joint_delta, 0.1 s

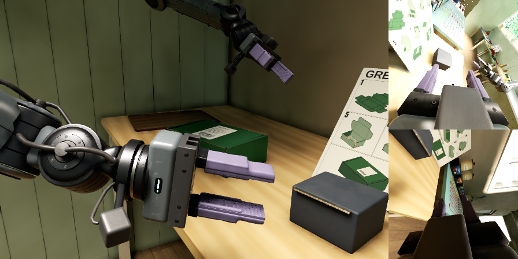R joints -9 37 -68 89 59 8 -54, 357 -190 163, 97 20 -15, 14 3 99, 40. L joints -35 46 4 112 -38 17 54, 344 242 265, 51 -77 -37, -59 -63 50, 70. Torso joints 639. Base. Camera 387 -496 322, -31 91 -28, 95 32 0

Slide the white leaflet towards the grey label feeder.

R501499500500500499500500 L473496512532507489503500 B500500500
